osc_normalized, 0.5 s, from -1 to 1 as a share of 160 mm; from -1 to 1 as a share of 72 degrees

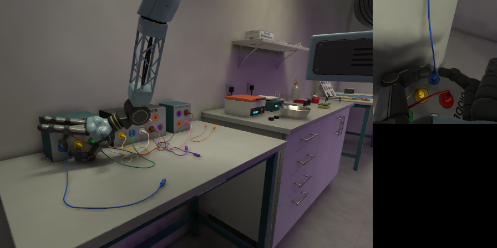R 850 410 50, 50 72 -48, 5 53 85, 13, tips 0 -20 158, 30 123 158, 0 17 160, -30 123 159. Camera 68 702 330, 62 -74 -24, -76 -65 2

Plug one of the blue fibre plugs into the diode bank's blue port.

[-0.047, 0.013, -0.008, 0.000, 0.000, 0.000, 0.87, 0.000, 0.017, -0.001, 0.000, 0.000, 0.000, 0.000, -0.012, 0.001, 0.000, 0.000, 0.000]
